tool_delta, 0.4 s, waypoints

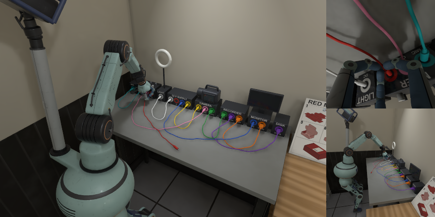R -138 750 1319, 19 93 31, 3 -32 95, 9, tips 0 -10 133, 13 8 133, -11 6 132. Base. Camera 786, -2 54 84, 100 4 0

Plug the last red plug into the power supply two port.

R500499499500500500512t500491500i504502500m495503501 B500500500
